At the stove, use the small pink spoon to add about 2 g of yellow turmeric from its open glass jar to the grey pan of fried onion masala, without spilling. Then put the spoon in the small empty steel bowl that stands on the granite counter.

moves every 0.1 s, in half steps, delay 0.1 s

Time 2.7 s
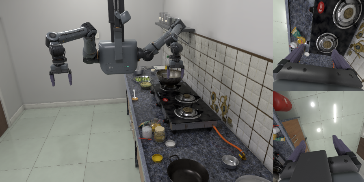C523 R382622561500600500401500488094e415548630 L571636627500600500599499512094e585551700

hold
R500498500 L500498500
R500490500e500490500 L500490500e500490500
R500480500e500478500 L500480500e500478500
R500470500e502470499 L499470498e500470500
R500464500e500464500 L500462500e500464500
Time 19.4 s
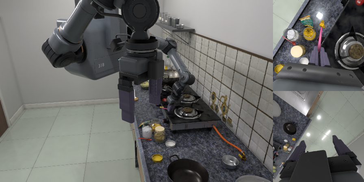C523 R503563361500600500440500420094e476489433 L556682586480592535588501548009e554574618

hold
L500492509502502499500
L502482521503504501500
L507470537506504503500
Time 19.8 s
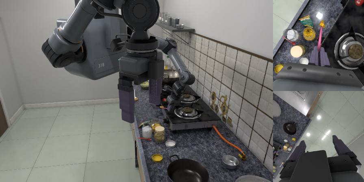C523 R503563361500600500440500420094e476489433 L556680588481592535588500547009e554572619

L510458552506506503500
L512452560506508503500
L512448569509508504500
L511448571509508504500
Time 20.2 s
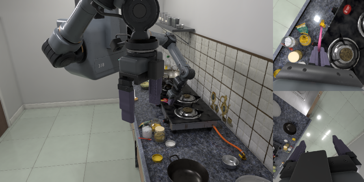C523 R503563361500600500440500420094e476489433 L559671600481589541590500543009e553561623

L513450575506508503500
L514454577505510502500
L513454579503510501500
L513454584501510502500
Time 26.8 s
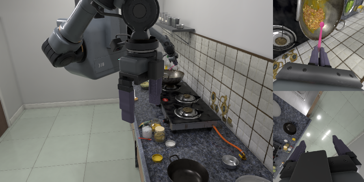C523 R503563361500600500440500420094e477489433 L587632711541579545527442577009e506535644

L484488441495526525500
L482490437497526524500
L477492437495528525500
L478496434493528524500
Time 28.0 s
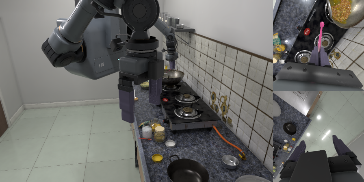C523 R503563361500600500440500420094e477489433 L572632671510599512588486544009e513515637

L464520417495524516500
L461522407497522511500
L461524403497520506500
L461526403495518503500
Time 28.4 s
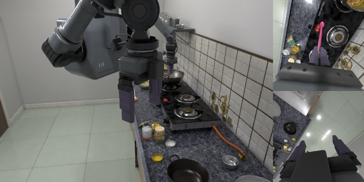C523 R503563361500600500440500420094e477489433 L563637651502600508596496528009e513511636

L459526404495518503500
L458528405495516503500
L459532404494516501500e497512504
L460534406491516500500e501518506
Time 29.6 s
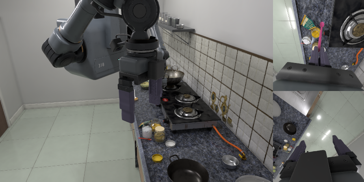C523 R503563361500600500440500420094e477489433 L537662592499600490600500493009e527529638

L475548445491510500500
L480550454491508500500
L482550462489508501500
L483546468490506503500
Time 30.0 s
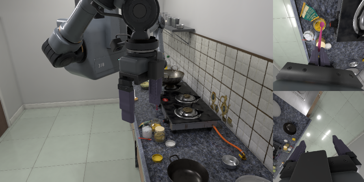C523 R503563361500600500440500420094e477489433 L532673582498599483599500486009e538541635

L489534476494504501500
L494522485496504500500
L497510495
hold
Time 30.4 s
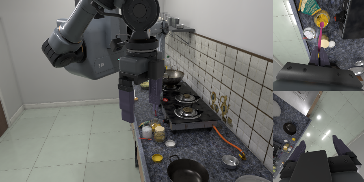C523 R503563361500600500440500420094e477489433 L530679578496598480599500483009e542546632

L500500500
hold
L500502500
L501514502
L501528502
L499540503496500500500
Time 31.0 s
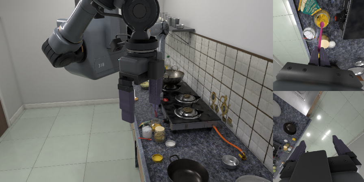C523 R503563361500600500440500420094e477489433 L530681578496598480599500483009e544549631

L501546506494498501500
L501544511492500502500
L503538514489500501500
L503534519487500500500
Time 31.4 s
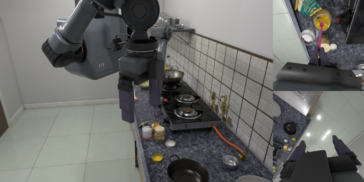C523 R503563361500600500440500420094e477489433 L531691580495597474599500483009e548556628

L504534520487500500500
L504532516491500500500
L501530511
L501528511503500501500
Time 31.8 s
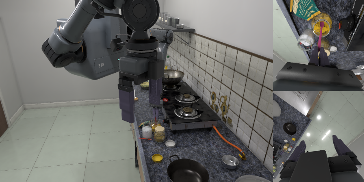C523 R503563361500600500440500420094e477489433 L531698584495594467599500484009e550561625

L502524512506500499500
L502518508515500499500
L499512503525500496500
L501506493531500495500
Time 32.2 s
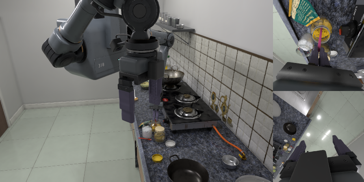C523 R503563361500600500440500420094e477489433 L532703586496597475599500484009e552565623

L496502488532500496500
L499498485531500495500
L497496486529500495500
L498496483528500496500
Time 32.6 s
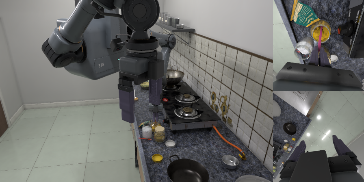C523 R503563361500600500440500420094e477489433 L531703583500600498599500483009e555569619

L498496479526500497500
L497496477523500497500
L495496478523500497500
L496496480521500498500
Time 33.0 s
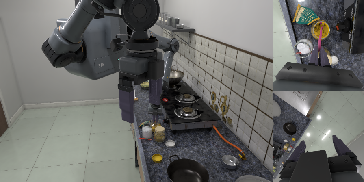C523 R503563361500600500440500420094e477489433 L530702579503599516599500483009e559577610

L497494481520500496500
L497492486520500496500
L497492490520500498500
L499486494515498499500
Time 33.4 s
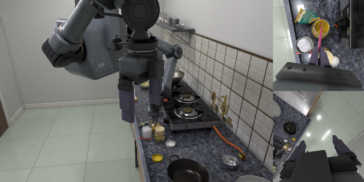C523 R503563361500600500440500420094e477489433 L530700575506595530599500483009e563586599

L500476496512498498500e514514463
L506468503e514494483
L516462509503498501500
L524458519501494502500
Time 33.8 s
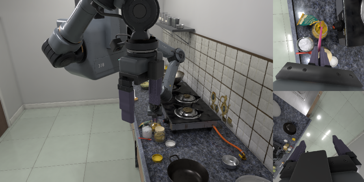C523 R503563361500600500440500420094e476489433 L531695574506593537599500484009e565585596

L531458524502492499500
L537460530502492499500
L538462532502492499500
L533470528503492501500
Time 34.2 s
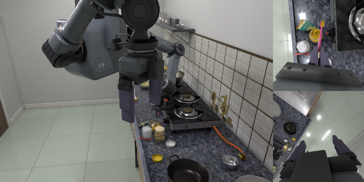C523 R503563361500600500440500420094e476489433 L538685580504592538599500490009e564575605

L524482519
L514492509
hold
hold
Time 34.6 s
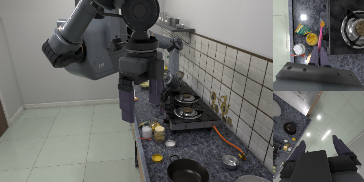C523 R503563361500600500440500420094e476489433 L542682583503592539600500493009e563571609

hold
hold
hold
L480502493500512500500
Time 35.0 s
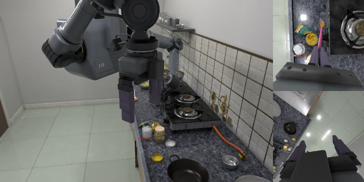C523 R503563361500600500440500420094e476489433 L542682583503592539600500493009e563571608

L459506483500526500500
L447510481500534500500
L448512483500536500500
L449516485500536500500e506552449
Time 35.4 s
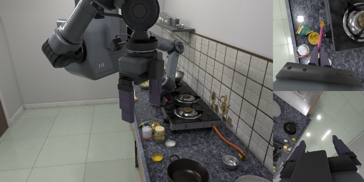C523 R503563361500600500440500420094e476489433 L534683580510592538596500473009e564580601

L447522486500536500500e502556444
L449528486499534498500e493560449
L453536489498532501500e485554465
L468540495494520506500e490512510
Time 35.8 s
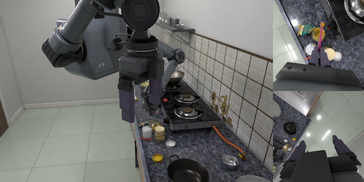C523 R503563361500600500440500420094e476489433 L522689577520592533586500448009e563592591

L485540497489508508500e496470548
L499528503485502510500e503440560
L504514500482500512500e506428561
L509506500478500514500e499430557
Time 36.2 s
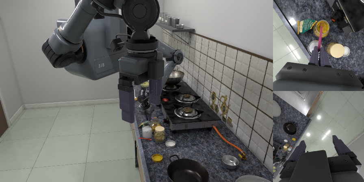C523 R503563361500600500440500420094e476489433 L519696577516595525582501443009e563583601

L508500502475500516500e485430569
L510492506469500519500e462426589
L513486511468498520500e451424590
L516486512467498518500e450432575
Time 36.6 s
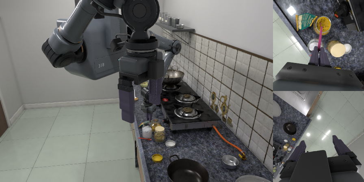C523 R503563361500600500440500420094e476489433 L520696579503600507582501443009e556569617

L518490513468500520500e459442554
L518496520468500520500e468452538
L519504522469500519500
L517512523474500519500
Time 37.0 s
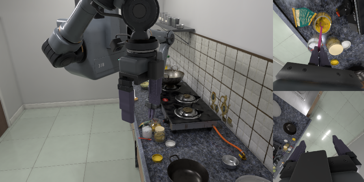C523 R503563361500600500440500420094e476489433 L524695583488598483582500443009e550559626

L515520515480500513500
L508526511
L505526509
L508522511502500499500
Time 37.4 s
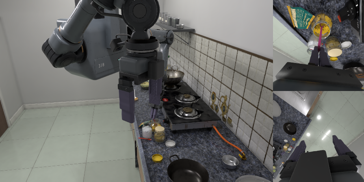C523 R503563361500600500440500420094e476489433 L526700586481594472582500443009e551562625

L507518510511500494500
L502514504520500487500
L497508495524500482500
L493504492526500481500
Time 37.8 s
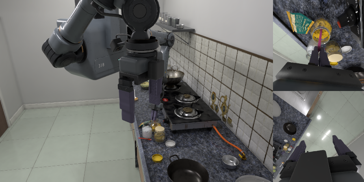C523 R503563361500600500440500420094e476489433 L527703588487597482582500443009e552565623

L492500489526500481500
L491496487524500485500
L491494487522500486500e516526475
L490494485523500483500e518534470
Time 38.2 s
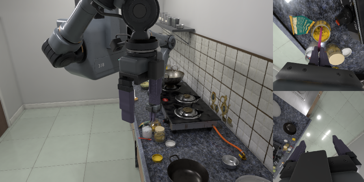C523 R503563361500600500440500420094e476489433 L525703585500600500582500443009e554570619

L488496482521500484500
L486496483520498487500
L488494482518500488500
L488494482517500489500
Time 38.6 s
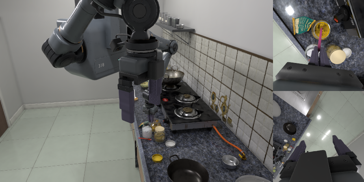C523 R503563361500600500440500420094e476489433 L523702581511598515582500443009e557579612

L490494485517500489500
L493494490518500490500
L493488495516500491500
L494482497511500492500
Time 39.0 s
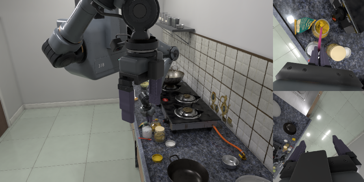C523 R503563361500600500440500420094e476489433 L521700578519594527582500443009e556589606

L503472501506498494500
L510464506504496498500
L517460516504494500500
L523460522502494499500
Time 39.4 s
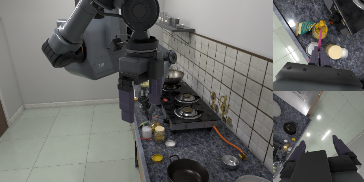C523 R503563361500600500440500420094e476489433 L522693578521593531583499444009e553591608

L533458528502492499500
L540458533502492499500
L535466527502492499500
L524478523502494499500
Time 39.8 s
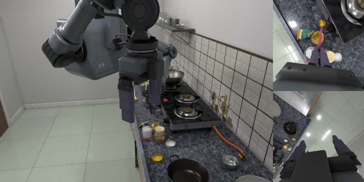C523 R503563361500600500440500420094e476489433 L529684584520592533586499449009e554580615

L514488513
hold
hold
hold
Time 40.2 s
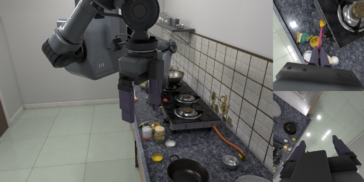C523 R503563361500600500440500420094e476489433 L532682586520592534587499451009e554576616

L497502499
L487506489500504500500
L473512476500508500500
L461522466501508502500
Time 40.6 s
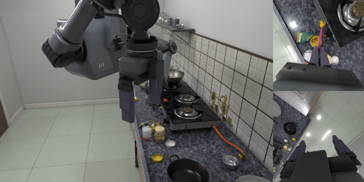C523 R503563361500600500440500420094e476489433 L530683585520592534586499449009e554582613

L459530466501510502500e498578442
L462536468500510500500
L468540474498506501500
L477536487496504505500
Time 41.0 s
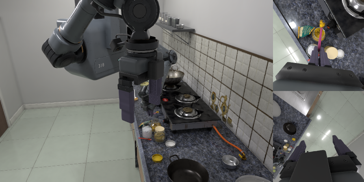C523 R503563361500600500440500420094e476489433 L521690577522592532582500443009e553596603

L494528497490502507500
L504522498489500508500
L504516498483500511500
L504508500478500514500
